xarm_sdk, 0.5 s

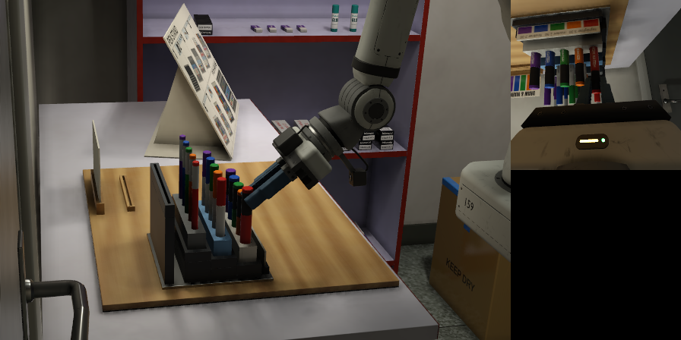R 548 -34 141, 77 -2 -64, 2 100 0, 15. Base. Camera 865 1089 630, -26 -90 -36, -97 26 4
arm.set_servo_cartesian([548.2, -34.1, 141.0, -179.9, 50.1, 178.9])
arm.set_gripper_position(119)
base.move(0.0, 0.0, 0.0)

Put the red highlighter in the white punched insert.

arm.set_servo_cartesian([548.8, -34.2, 123.9, -179.6, 49.9, 179.1])
arm.set_gripper_position(235)
base.move(-0.2, 0.0, 0.0)
